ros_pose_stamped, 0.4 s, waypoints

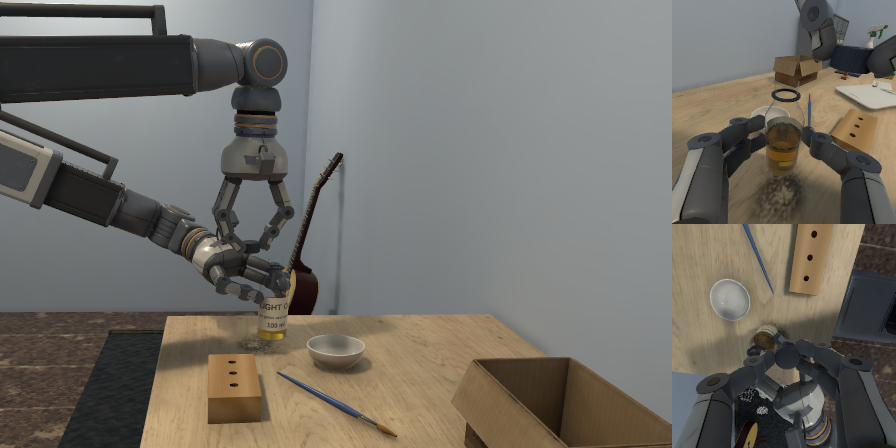R 626 59 173, 1 1 -100, -98 -18 -1, 20, tips 0 -17 144, 12 20 146, -12 20 146. L 654 89 87, 62 -74 -26, -77 -64 1, 34, tips 0 26 145, 12 -27 146, -12 -25 146. Camera 562 -820 350, 20 97 -17, 98 -19 6
right_pose: {position: {x: 0.6263, y: 0.0589, z: 0.1732}, orientation: {x: -0.769, y: 0.639, z: -0.002, w: 0.007}}
right_gripper: {position: 0.0201}
right_thumb: {thumb_x: 0.0000, thumb_y: -0.0171, thumb_z: 0.1443}
right_index: {index_x: 0.0115, index_y: 0.0202, index_z: 0.1464}
right_middle: {middle_x: -0.0115, middle_y: 0.0200, middle_z: 0.1464}
left_pose: {position: {x: 0.6539, y: 0.0895, z: 0.0871}, orientation: {x: 0.720, y: -0.332, z: 0.551, w: 0.260}}
left_gripper: {position: 0.0344}
left_thumb: {thumb_x: 0.0000, thumb_y: 0.0256, thumb_z: 0.1446}
left_index: {index_x: 0.0115, index_y: -0.0267, index_z: 0.1461}
left_middle: {middle_x: -0.0115, middle_y: -0.0252, middle_z: 0.1463}

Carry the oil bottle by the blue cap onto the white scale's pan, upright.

right_pose: {position: {x: 0.6270, y: 0.0612, z: 0.1591}, orientation: {x: -0.767, y: 0.641, z: -0.017, w: 0.023}}
right_gripper: {position: 0.0053}
right_thumb: {thumb_x: 0.0000, thumb_y: -0.0122, thumb_z: 0.1424}
right_index: {index_x: 0.0115, index_y: 0.0170, index_z: 0.1456}
right_middle: {middle_x: -0.0115, middle_y: 0.0165, middle_z: 0.1455}
left_pose: {position: {x: 0.6235, y: 0.0614, z: 0.0757}, orientation: {x: 0.713, y: -0.347, z: 0.545, w: 0.271}}
left_gripper: {position: 0.0196}
left_thumb: {thumb_x: 0.0000, thumb_y: 0.0052, thumb_z: 0.1376}
left_index: {index_x: 0.0115, index_y: -0.0108, index_z: 0.1419}
left_middle: {middle_x: -0.0115, middle_y: -0.0084, middle_z: 0.1413}
